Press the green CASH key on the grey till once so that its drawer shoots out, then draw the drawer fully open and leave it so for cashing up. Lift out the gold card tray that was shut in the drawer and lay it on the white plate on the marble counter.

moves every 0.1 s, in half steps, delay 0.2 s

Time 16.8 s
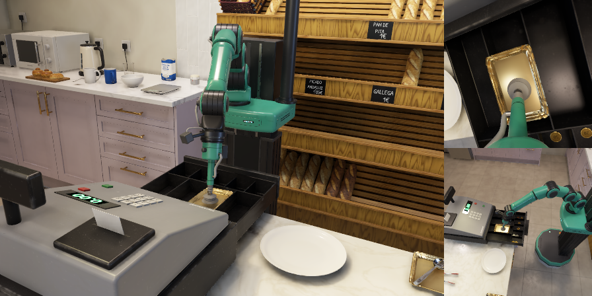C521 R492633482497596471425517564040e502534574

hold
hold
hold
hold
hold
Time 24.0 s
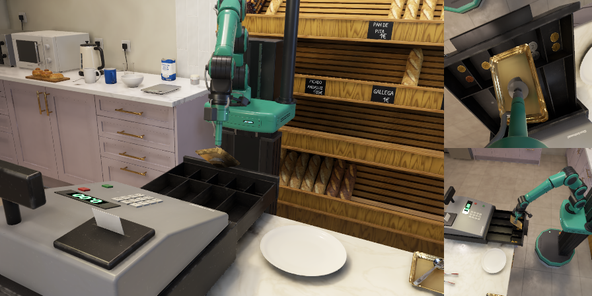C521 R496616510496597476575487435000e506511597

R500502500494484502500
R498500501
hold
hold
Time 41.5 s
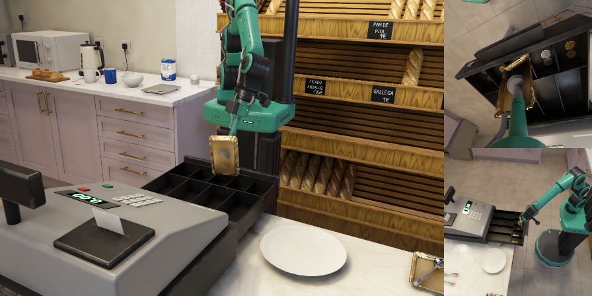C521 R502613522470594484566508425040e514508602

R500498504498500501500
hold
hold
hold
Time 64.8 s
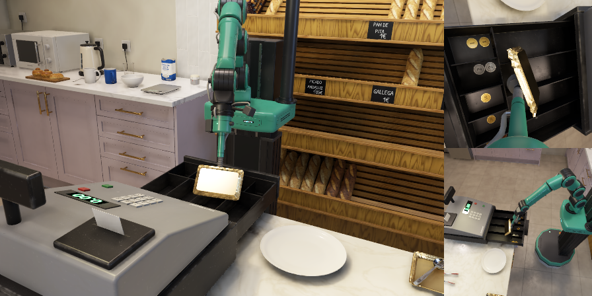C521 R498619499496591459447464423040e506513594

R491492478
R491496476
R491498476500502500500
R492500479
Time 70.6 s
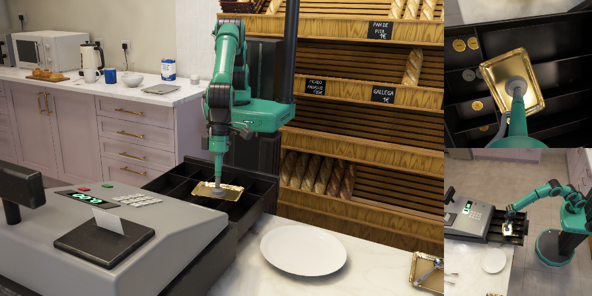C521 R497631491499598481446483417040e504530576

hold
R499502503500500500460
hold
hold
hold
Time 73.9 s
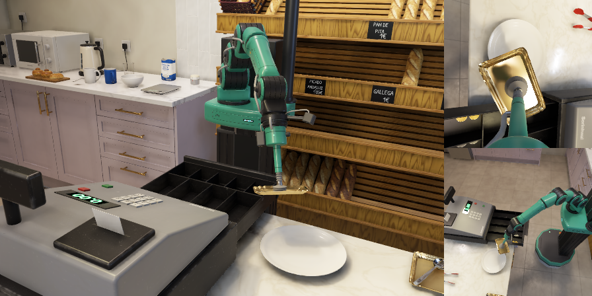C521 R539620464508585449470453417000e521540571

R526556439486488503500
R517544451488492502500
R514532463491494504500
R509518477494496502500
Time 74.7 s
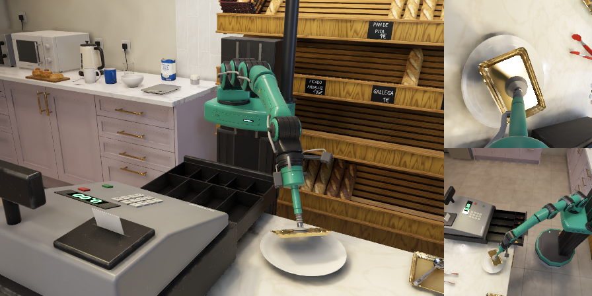C521 R547634448511579440481442421000e524562564

hold
R503502490
R504504488
hold
hold
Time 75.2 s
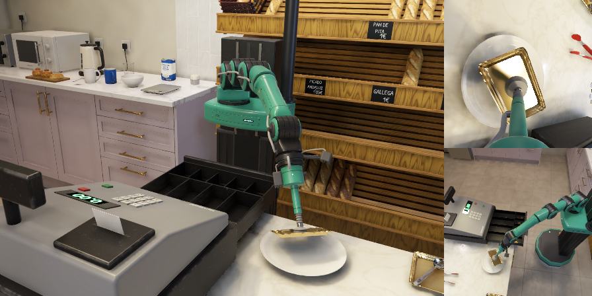C521 R547634448511579440481442421000e524563564

hold
hold
R503514492
R505526490502498499500
R505528490
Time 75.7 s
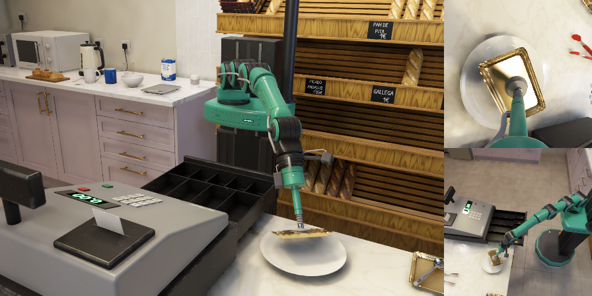C521 R548635448511579440481442421000e525565563

R502522489
R502514489
R501512491
hold
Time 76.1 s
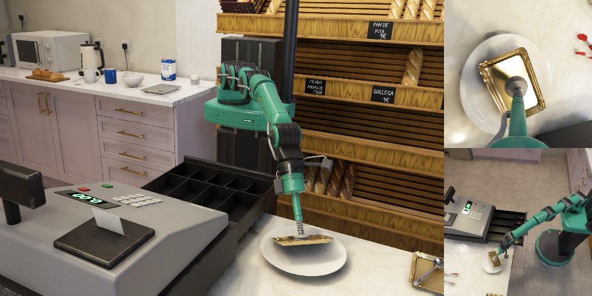C521 R548640447512580441482443420000e525571563

hold
R502508493500500500530
hold
hold
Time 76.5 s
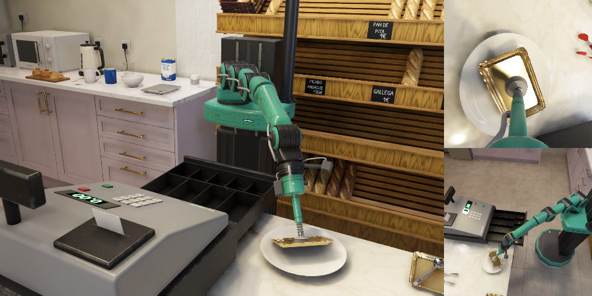C521 R548640447512580441482443420000e525571563

R502502493
R500484504
R498476516
R496462523496500500500
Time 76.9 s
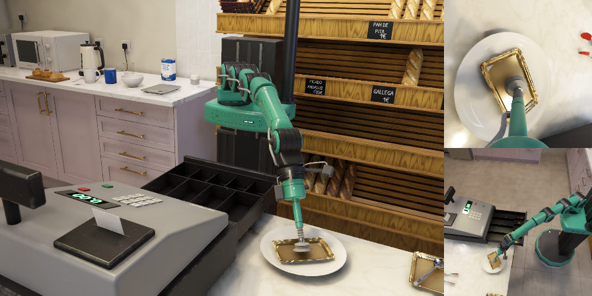C521 R548642445512580441482443420040e525568563

R494442534493500498500
R492428546489500498500
R489424556486500497500
R490426557486500497500
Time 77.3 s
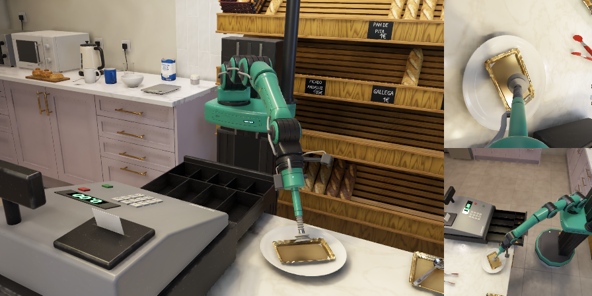C521 R547632451512577438481440422040e524547568

R490430553486500497500
R493438548486500497500
R493450539489500498500
R493466526493500498500
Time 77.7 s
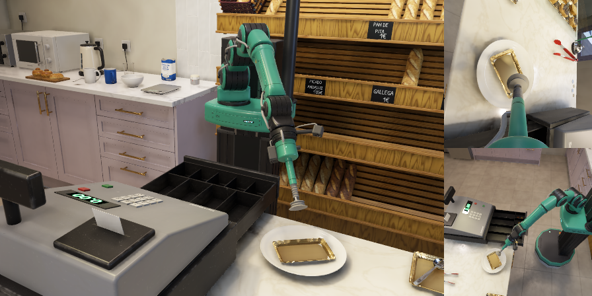C521 R545617462514569429479432430040e522528580

R495484515
hold
R498498501
hold
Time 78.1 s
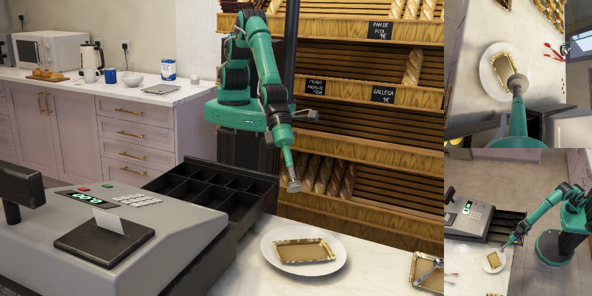C521 R544611467514565426479429433040e521524584

hold
hold
R495494504
R495494508
R495494510
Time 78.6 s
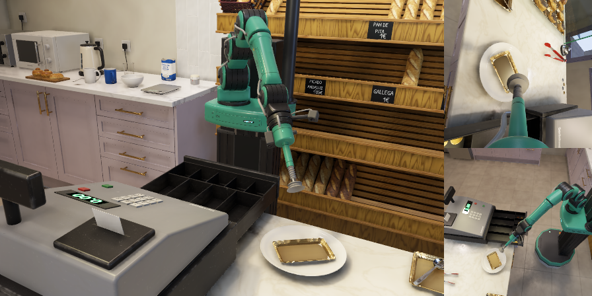C521 R545611467514566426479429433040e521524584

hold
R497498503
R497498503
hold
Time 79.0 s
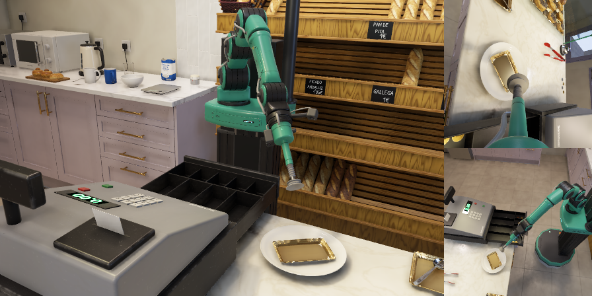C521 R544610468514565426479429433040e521523585

hold
hold
hold
hold
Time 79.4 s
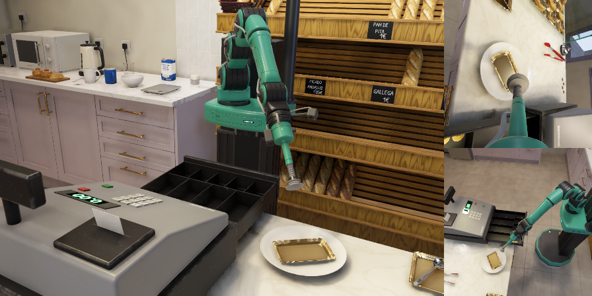C521 R544610468514566426479429433040e521523585

hold
hold
hold
hold
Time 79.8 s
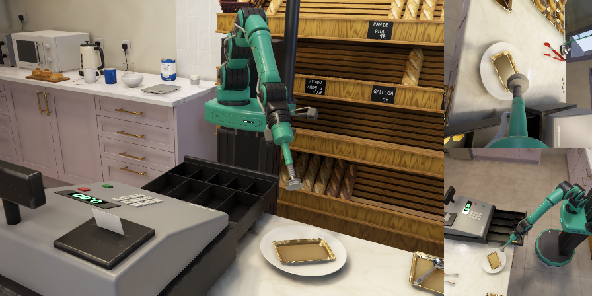C521 R544610468514566426479429433040e521523585

done
